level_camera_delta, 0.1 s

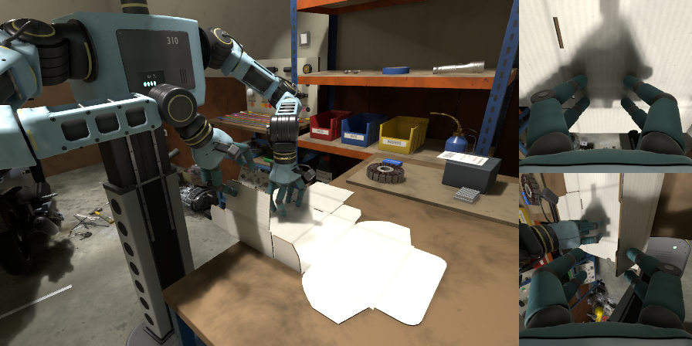R -68 249 583, 40 81 42, -56 58 -59, 58, tips 19 -37 131, 19 37 131, -19 37 131, -19 -37 131. L 52 390 685, 0 100 -1, -70 -1 -72, 47, tips 18 32 131, 19 -32 130, -19 -32 130, -19 32 130. Base. Camera 1257, -2 39 92, 100 6 0

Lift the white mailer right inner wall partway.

R512493511500500499497t500500500i500498499m500499500r500500500 L501507501501500500507t500504501i500496501m500497501r500503501 B500500500
